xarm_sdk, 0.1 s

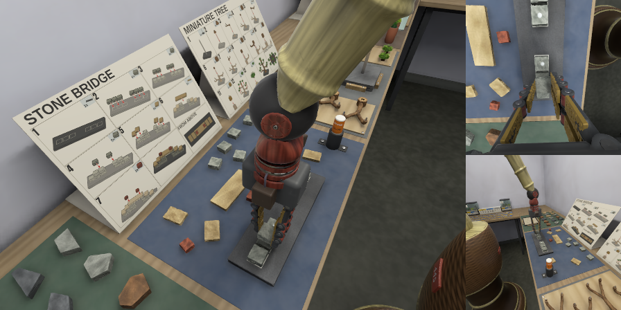R 498 94 72, 1 0 -100, -100 0 -1, 29. Base. Camera 397 365 545, 39 -60 -70, -86 -51 -4
arm.set_servo_cartesian([498.5, 94.2, 71.7, -179.4, -0.1, -90.1])
arm.set_gripper_position(187)
base.move(0.0, 0.0, 0.0)

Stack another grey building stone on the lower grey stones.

arm.set_servo_cartesian([499.2, 94.5, 68.6, -179.4, -0.2, -90.1])
arm.set_gripper_position(149)
base.move(0.1, -0.1, 0.0)
